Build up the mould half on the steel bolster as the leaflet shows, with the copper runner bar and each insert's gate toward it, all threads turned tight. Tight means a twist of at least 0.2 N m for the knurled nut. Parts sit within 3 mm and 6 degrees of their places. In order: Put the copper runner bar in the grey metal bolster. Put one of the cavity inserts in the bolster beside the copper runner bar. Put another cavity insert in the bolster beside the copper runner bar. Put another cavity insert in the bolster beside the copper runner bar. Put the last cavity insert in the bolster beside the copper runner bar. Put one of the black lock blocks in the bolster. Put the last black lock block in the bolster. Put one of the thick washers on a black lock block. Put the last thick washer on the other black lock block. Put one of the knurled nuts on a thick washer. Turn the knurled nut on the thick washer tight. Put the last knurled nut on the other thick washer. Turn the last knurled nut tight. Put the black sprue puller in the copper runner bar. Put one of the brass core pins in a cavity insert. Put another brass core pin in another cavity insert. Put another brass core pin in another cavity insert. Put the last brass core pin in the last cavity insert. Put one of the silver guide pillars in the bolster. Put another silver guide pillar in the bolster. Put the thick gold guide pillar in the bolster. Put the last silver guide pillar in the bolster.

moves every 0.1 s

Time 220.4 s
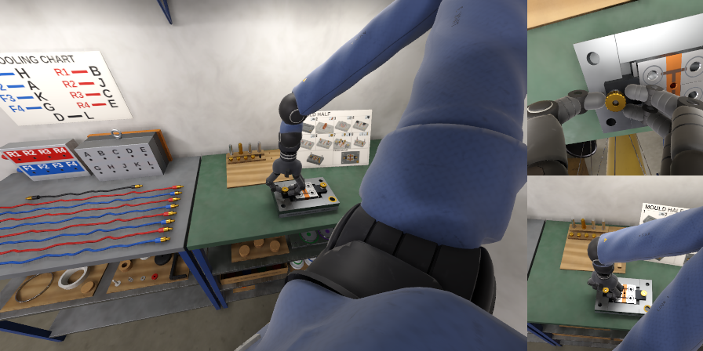C541 R524638384501600500600499498025t500476658i515523660m485523660e600475367 E456540

R500498498500452500500
R500498498500452500500e499498499
R500499498500452501500
R500499498500452501500i500499500e500498499
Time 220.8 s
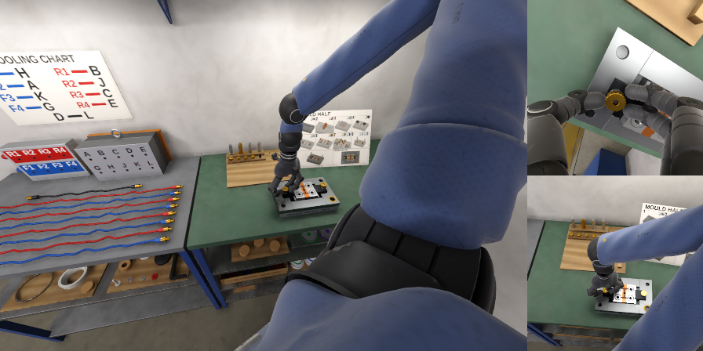C541 R524637384500600500577500563025t500476658i515523660m485523660e599473367 E456540

R501499498500452501500i500495499m500495500
R501498498500453500500
R500498498500457500500i500495500
R500498498500474500500i500495500m500495500
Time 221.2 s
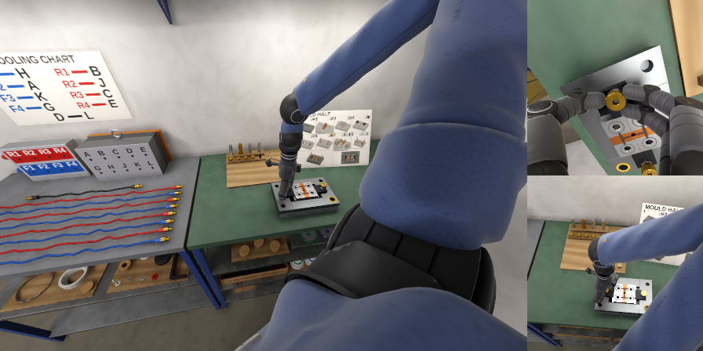C541 R524638384500600500524500597020t500476658i515519660m485518660e598472366 E456540

Ri500501500m500495500
R500499498500499500500
Rt500504499i500496498m500498499
Rt500511495i500490495m500493495
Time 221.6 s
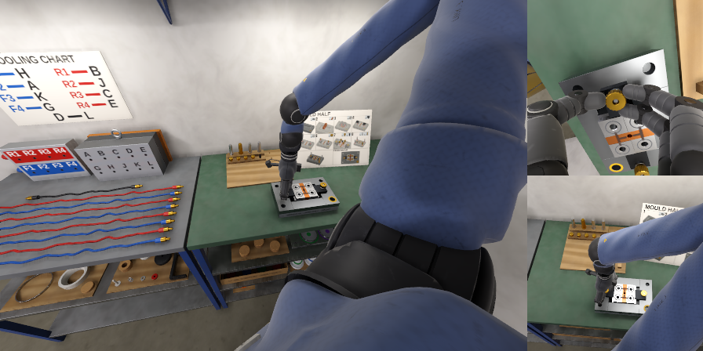C541 R524638384500600500521500598018t500477658i515519660m485516660e598472366 E456540

R499499498501505500500t500517492i500485493m500488493e500501500
R499498498501522500500t500516491i500485492m500487492
R499498499500539500500t500513494i500487495m500489495
R499498499500547500500t500511494i500488495m500490495e504505503
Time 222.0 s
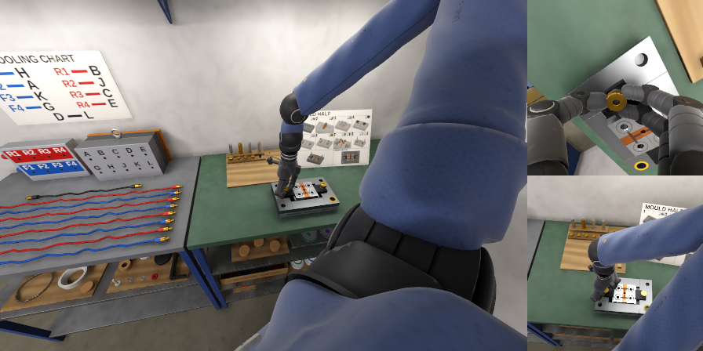C541 R524637384500600500556500583014t500479657i515517659m485515659e598473366 E456540

R499498500500549500500t500513494i500487495m500489495
R499498500500549499500t500515492i500485493m500487494
R500498500500549500500t500516491m500487493e504506501
R500499500501548500500
